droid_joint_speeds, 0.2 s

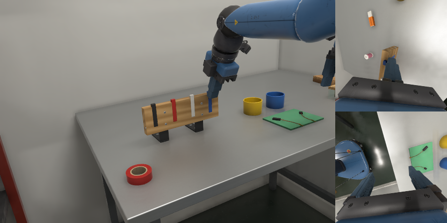R joints -19 23 95 3 -110 115, 552 -39 149, 11 10 -99, 99 -9 10, 94. L joints -2 50 40 -1 -65 92, 792 195 129, 42 0 -91, -91 1 -42, 0. Torso joints 711. Camera 156 632 353, 86 -38 -33, -43 -90 -9

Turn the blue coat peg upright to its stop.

[-0.01, -0.01, 0.03, 0.00, -0.01, 0.01, 0.00, 0.01, -0.48, 0.96, 0.04, -0.48, 0.00, 0.57, 0.000]
